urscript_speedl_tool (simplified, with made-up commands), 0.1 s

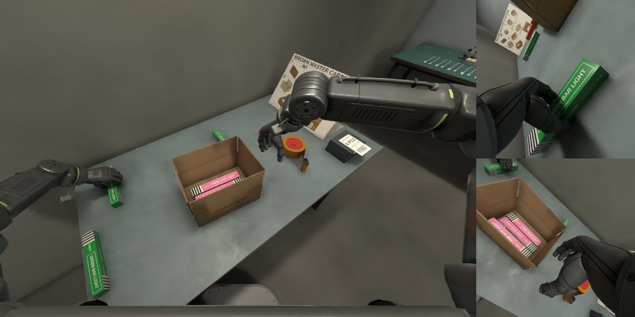R 96 377 337, 12 96 -23, -52 26 81, 56, tips 13 5 105, 18 73 106, 3 74 106, -11 74 102, -23 75 92. L -509 621 380, -13 97 20, -89 -2 -46, 31, tips 13 -15 105, 18 -59 106, 3 -58 105, -10 -57 102, -24 -58 92. Base. Head 0 50. Camera 644, 0 77 64, 100 0 0

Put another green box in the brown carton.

right: speedl(in_tool([0.000, 0.000, 0.000, 0.00, 0.00, 0.00]), a=5)
right: rq_move(76)
right: set_thumb([0.000, 0.000, 0.000])
right: set_index([0.000, 0.000, 0.000])
right: set_middle([0.000, 0.000, 0.000])
right: set_ring([0.000, 0.000, 0.000])
right: set_little([0.000, 0.000, 0.000])
left: speedl(in_tool([0.000, 0.000, 0.000, 0.00, 0.00, 0.00]), a=5)
left: rq_move(207)
left: set_thumb([0.004, -0.055, -0.014])
left: set_index([0.000, 0.027, -0.010])
left: set_middle([0.004, 0.011, -0.004])
left: set_ring([0.000, 0.000, 0.000])
left: set_little([0.000, 0.000, 0.000])
set_base([0.000, 0.000, 0.00])
set_head([0.00, 0.00])
